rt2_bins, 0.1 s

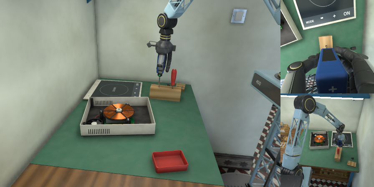R 565 -387 189, 1 -5 -100, -29 -95 4, 36, tips 0 -29 175, 30 28 178, 0 31 178, -30 17 175. Base. Camera 685 741 557, 0 -90 -43, -100 -2 4

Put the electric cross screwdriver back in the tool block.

0 128 128 120 128 128 128 220 128 128 128 128 128 128 128 128 128 128 128 128 128 128 128
